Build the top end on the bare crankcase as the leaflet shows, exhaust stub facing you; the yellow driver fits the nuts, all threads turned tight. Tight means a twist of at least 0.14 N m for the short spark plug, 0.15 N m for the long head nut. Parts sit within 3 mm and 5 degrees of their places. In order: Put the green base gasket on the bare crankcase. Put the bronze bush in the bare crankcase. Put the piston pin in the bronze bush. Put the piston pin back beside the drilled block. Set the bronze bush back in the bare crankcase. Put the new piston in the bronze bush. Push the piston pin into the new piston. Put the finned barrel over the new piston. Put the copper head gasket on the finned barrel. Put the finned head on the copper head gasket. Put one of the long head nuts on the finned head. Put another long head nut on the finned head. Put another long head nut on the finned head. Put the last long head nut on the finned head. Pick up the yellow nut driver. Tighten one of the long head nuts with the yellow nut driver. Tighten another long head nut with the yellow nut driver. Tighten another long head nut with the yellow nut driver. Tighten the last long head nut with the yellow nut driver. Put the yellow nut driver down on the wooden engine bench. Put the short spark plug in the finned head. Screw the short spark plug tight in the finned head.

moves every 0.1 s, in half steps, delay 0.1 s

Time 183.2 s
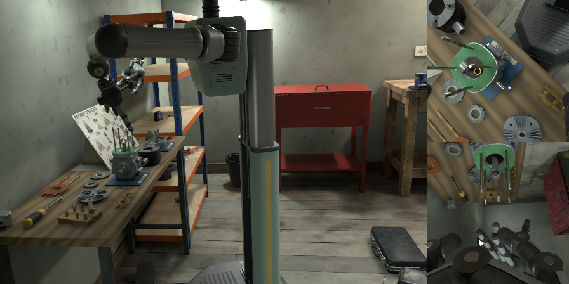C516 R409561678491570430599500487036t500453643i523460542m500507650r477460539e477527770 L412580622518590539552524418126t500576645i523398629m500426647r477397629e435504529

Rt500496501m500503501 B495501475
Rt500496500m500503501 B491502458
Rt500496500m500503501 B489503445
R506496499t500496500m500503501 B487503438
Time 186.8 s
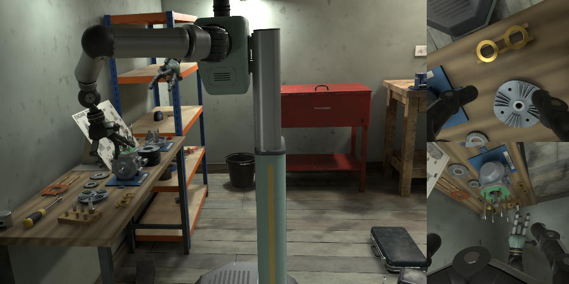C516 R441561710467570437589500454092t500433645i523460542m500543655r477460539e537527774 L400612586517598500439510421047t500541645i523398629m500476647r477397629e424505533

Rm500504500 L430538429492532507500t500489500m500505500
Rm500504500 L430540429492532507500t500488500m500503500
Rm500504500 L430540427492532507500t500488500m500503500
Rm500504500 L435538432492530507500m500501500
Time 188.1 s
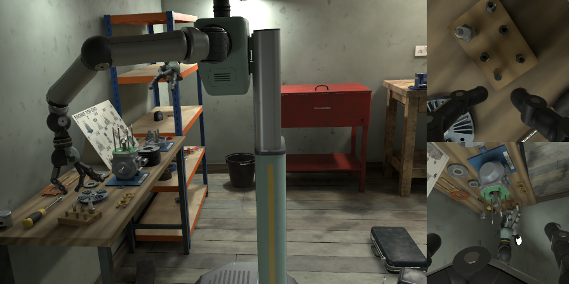C516 R442561710467570437589500454107t500433645i523460542m500557653r477460539e536527774 L376626562508599487414500449021t500521645i523397628m500482646r477402633e421512538

Rm500504499 L502498502i500501501r500497498
Rm500504499 Lr500497498
Rm500504499 Lr500496497
Rm500504499 L502500498i500499499r500496496
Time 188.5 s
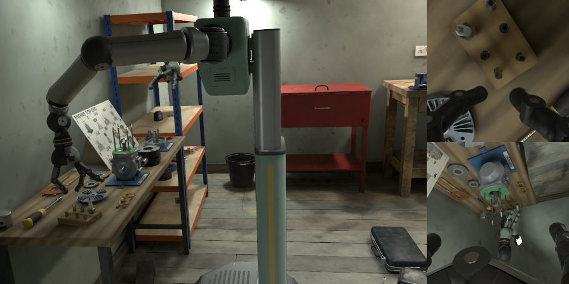C516 R442561710467570437589500454111t500433645i523460542m500562652r477460539e537527774 L376626563508599487414500449021t500521645i523399630m500482646r477401632e421512538

Rm500504499 Li500498498
Rm500504499 L503506497
Rm500504499 L504516493
Rm500504499 L506528491
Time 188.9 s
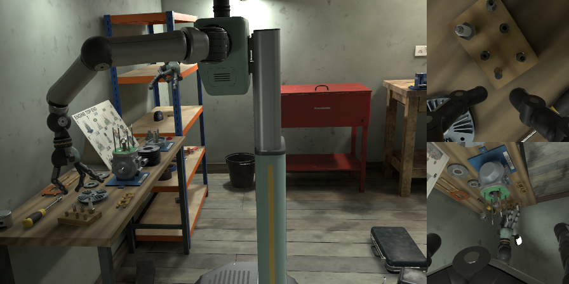C516 R442561710467570437589500454116t500433645i523460542m500566651r477460539e537527774 L376627562508599487414500449021t500521645i523399631m500482646r477398629e421513538

Rm500504499 L506536491
Rm500504499 L503540495
L501536496
L500528498
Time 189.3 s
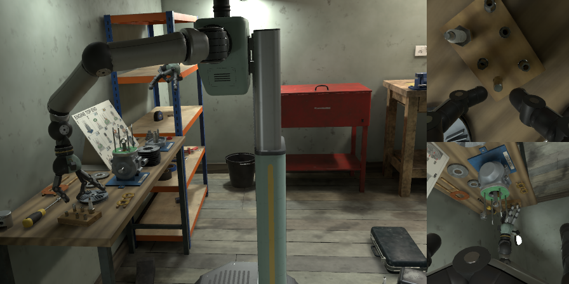C516 R442561710467570437589500454121t500433645i523460542m500572649r477460539e537527774 L377635561508599487414500449021t500521645i523399631m500482646r477397629e421518540

Rm500501499 L502520500
L502510498
L502502498
Rm500502499
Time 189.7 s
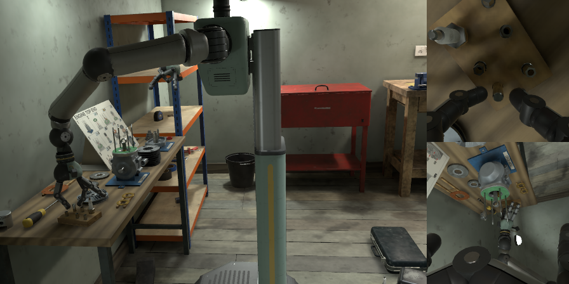C516 R442561710467570437589500454119t500433645i523460542m500570650r477460539e537527774 L376639561508599487414500449021t500521645i523399631m500482646r477397629e421520541

Rm500502499
Rm500502499 Lt500499500i500498498
Rm500502499 Lt500496500m500503500
Rm500502499 L502496498t500495500m500504500
Rm500502500 Lt500495500m500504500
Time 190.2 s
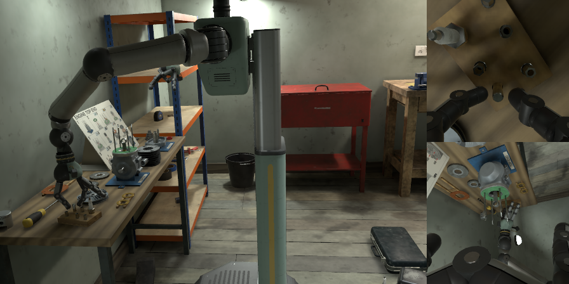C516 R442561710467570437589500454115t500433645i523460542m500566652r477460539e537527774 L377639561508599487414500449016t500518645i523400631m500484646r477397629e421520541

Rm500502500 Lt500495500m500504500
Lt500495500m500504500
Lt500495500m500504500
Rm500501499 Lt500499500m500501500
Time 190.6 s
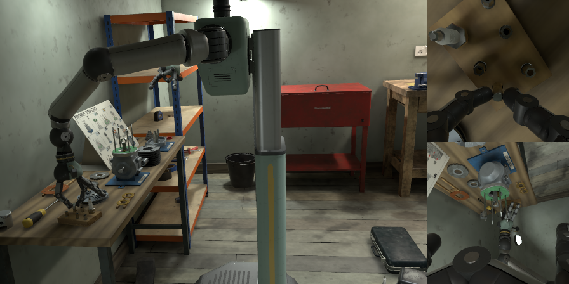C516 R442561710467570437589500454116t500433645i523460542m500567651r477460539e537527774 L377638561508599487414500449008t500513645i523400631m500487647r477397629e421520541

Rm500501499 Lt500497499i500498498m500505498r500501501
Lt500494497i500501501m500510495r500504504
Rm500502500 Lt500492496i500505504m500513494r500506505
Rm500502500 Li500507505m500512495r500506505
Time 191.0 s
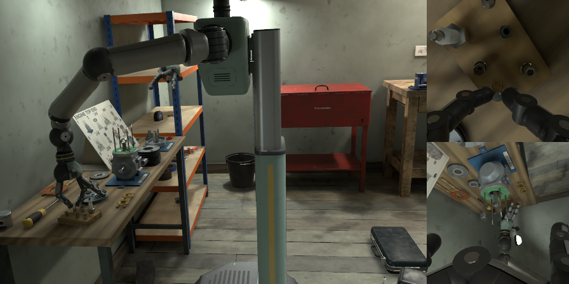C516 R442561710467570437589500454113t500433645i523460542m500563653r477460539e537527774 L377638561508599487414500449006t500512645i523402633m500488646r477400632e421520541

Lt500492497i500507505m500512495r500506505
Rm500501500 Li500507505r500506505
Rm500501500 Li500507504r500507505
Li500507504r500506504
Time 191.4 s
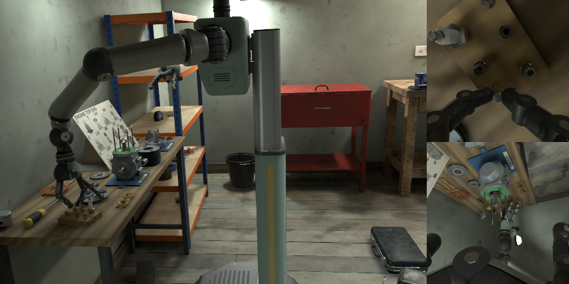C516 R442561710467570437589500454114t500433645i523460542m500565652r477460539e537527774 L377638561508599487414500449006t500512645i523411640m500488646r477407638e421520541

Rt500499500m500503499 Li500505503m500513495
R490502492498498502500 L502492498t500489495i500506503m500518492r500504503
R471508481493496503500t500499500 L502486498r500505503
R448516468489494504500m500503499e453448516 L500470498t500488495m500518492r500503502
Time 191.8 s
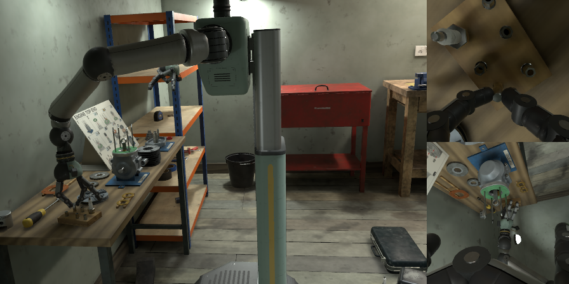C516 R438562708468569435589500455118t500432645i523460542m500568651r477460539e534524775 L377637561508599487414500449005t500512644i523418643m500489646r477413641e421519540

R426522455484492507500m500503499e431430517 L500452500i500504502r500500499
R415526448482492508500t500499500m500503499 L510440521500506500500r500501500
R413528448482492508500m500503499 L522436550500516500500
R415528448481492510500m500503499 L529436572500522500500r500505502
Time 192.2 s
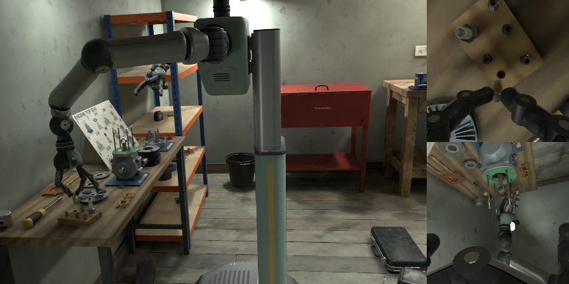C516 R421568697470559425592499462122t500431645i523460542m500570650r477460539e515510778 L378626566507599487411500454005t500512644i523422645m500489646r477415642e421512538

R415526448481492510500m500503499 L533438583500522500500e489460530
R420528443482498506500m500503499 L536442586498522498500t500489495r500505502
R430532435482506500500m500503499 L534442585498524498500r500504502
R458536423484522488500m500503499 L535442584500524500500
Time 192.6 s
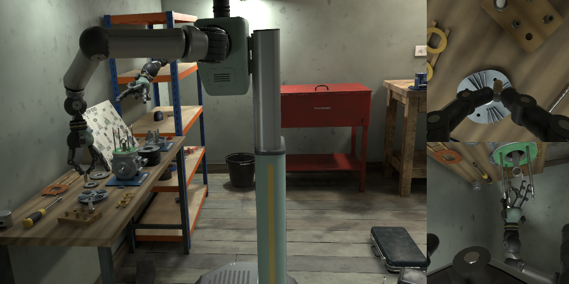C516 R403574685470547417593496464125t500431644i523460542m500573649r477460539e491505774 L385613585505599485405500470005t500512644i523422645m500489646r477421644e419503544

R491540412489540477500m500503498 L535442582500524500500
R517538407493550468500m500503498e458518485 L536440586500524498500e491450559
R530536412496554464500e451512481 L537442584500524498500e493446568
R535536416496554462500m500507497e439512472 L535444584500524500500e496456563
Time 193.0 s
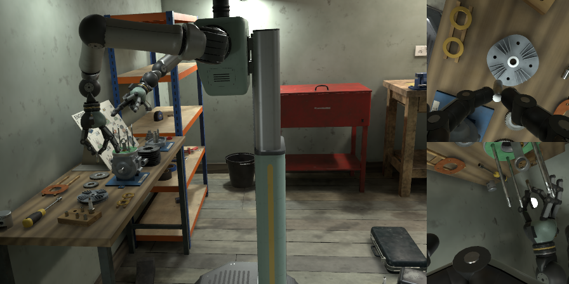C516 R404584666455551427574475437126t500431645i523460542m500576647r477460539e481509770 L392600603502599484401500488005t500512644i523422645m500489646r477422645e418493556

R537536418496554462500m500508496e423514460 L533444583500524500500e503448570
R545536426493556466500e422524456 L532444585500524498500e508442574
R559536437490558473500e430542454 L533442583500524498500e511450570
R571536450486560479500m500504498e439566452 L537442584502524500500e517450571
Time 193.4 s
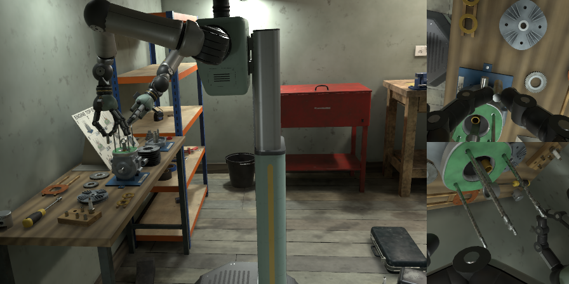C516 R413592651442560445534456417126t500431645i523460542m500584643r477460539e465515761 L399588622499599484400500506005t500512644i523422645m500489646r477423645e419482571

R576534455484562482500m500504497e445590445 L537442584502524500500e523448573
R560526468487548487500m500503498e460584450 L531460564500518500500e518468557
R537518482493528492500m500503498 L515482534500508500500e507490532
R520510486497518495500m500506496 L507496516500504498500
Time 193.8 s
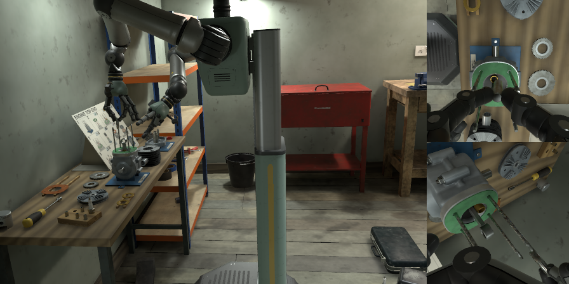C516 R426598645433563461499446416126t500431645i523460542m500588641r477460539e457531751 L404580635497599484402500519005t500512644i523422645m500489646r477423646e423474582

R515506487497514497500 L504498511502504498500
R520506482495514497500m500504497e453510442 L508498512502504500500
R525508481495514495500m500504497e412474400 L510496512500504500500
R521510488497514495500m500505496e403440376 L508496512500504500500
